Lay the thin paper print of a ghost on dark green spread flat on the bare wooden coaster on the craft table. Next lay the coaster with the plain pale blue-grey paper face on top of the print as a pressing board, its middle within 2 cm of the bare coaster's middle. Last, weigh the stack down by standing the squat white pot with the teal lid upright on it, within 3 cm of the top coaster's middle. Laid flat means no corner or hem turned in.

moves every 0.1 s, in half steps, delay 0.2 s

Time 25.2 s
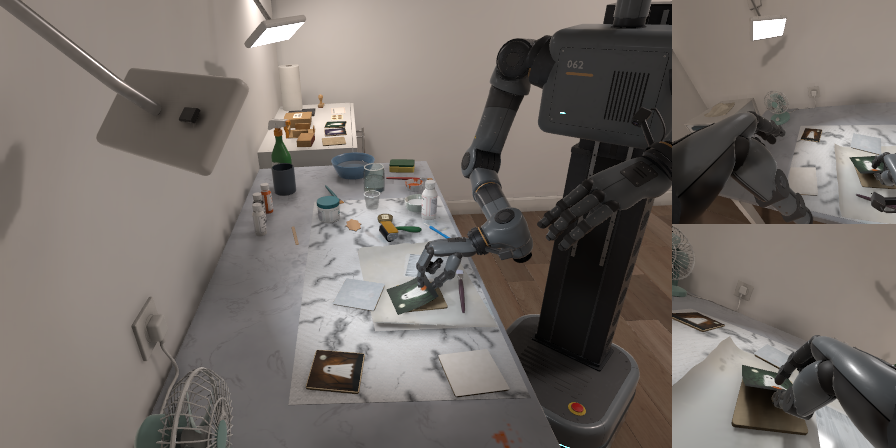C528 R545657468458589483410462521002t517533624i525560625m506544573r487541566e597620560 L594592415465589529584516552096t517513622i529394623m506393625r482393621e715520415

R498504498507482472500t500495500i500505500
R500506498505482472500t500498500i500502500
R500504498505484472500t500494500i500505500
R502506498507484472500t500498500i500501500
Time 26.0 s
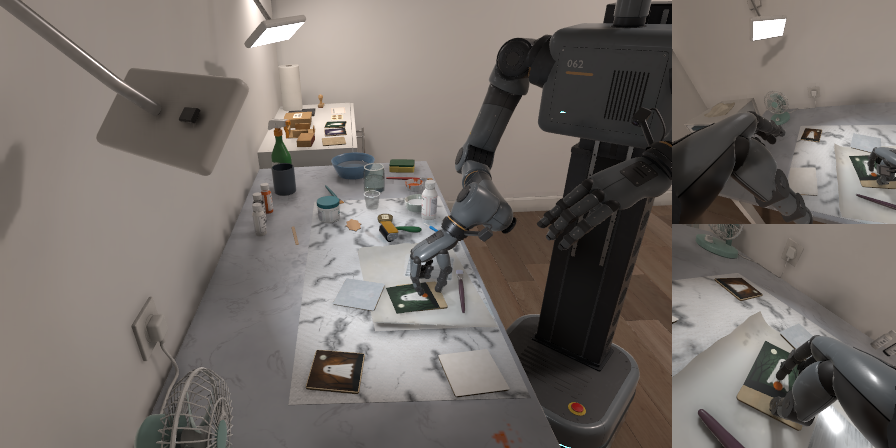C528 R546659467503599487400503495014t517525624i525567625m506543575r487540567e593619562 L594592415465589529584516552096t517513622i529394623m506393625r482393621e715520415

R506500502t500494500i500507500
R506500502t500498500i500502500
R506500500t501493500i501508500
R506500500i501507500
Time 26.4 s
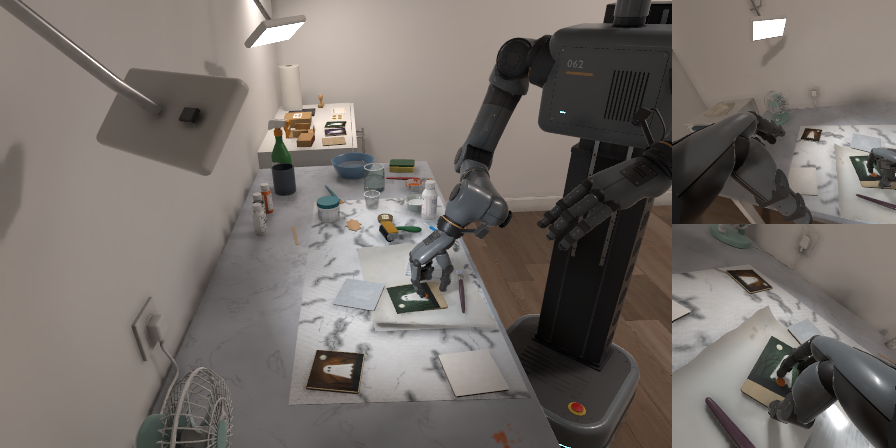C528 R547660467511599489401510490020t516521624i526572625m506543575r487540567e592619561 L594592415465589529584516552096t517513622i529394623m506393625r482393621e715520415

Rt500495500i501508500
hold
hold
hold
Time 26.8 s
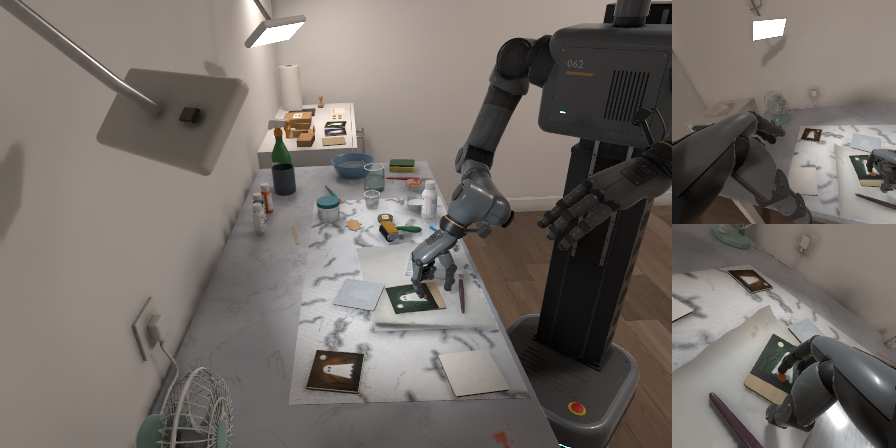C528 R549659467511599489401510491030t517515624i527580625m506543575r487540567e593619562 L594592415465589529584516552096t517513622i529394623m506393625r482393621e715520415

hold
R500502500498500506500t500502500i500499500
R500506500498502514500t500504500i500498500e496498508
R498508500499502516500t500508499i499493499m500500498r500500498
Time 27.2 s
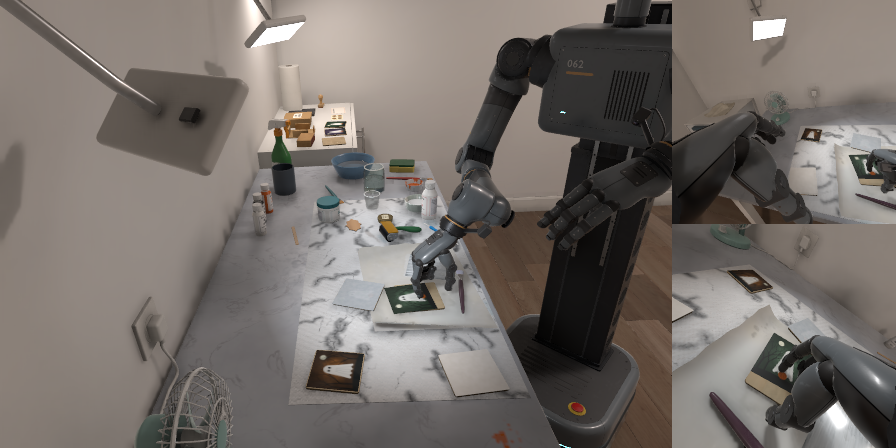C528 R549659467510599489401509491032t517514624i527582625m506543575r487540567e593619562 L594592415465589529584516552096t517513622i529394623m506393625r482393621e715520415

R498508500499502516500t500508499i499493499m500500497r500500497
R498506500498502514500t500510499i499491499
R500506500498500512500t501509499i500492499m500500497r500500497
R500504500500500506500t501508499i500492499m500500497r500500497
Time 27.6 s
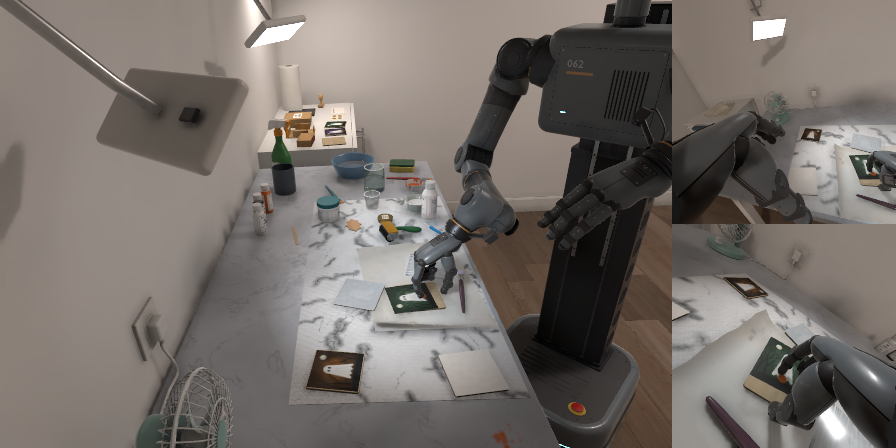C528 R548661467498599488400497492022t517521623i526576624m506544573r487541565e593619563 L594592415465589529584516552096t517513622i529394623m506393625r482393621e715520415

Rt501507499i500493499m500500497
Rt500503500i500497500m500500497r500500497
Rt500501501i500500501m500500497
Rt499499501m500500497r500501498
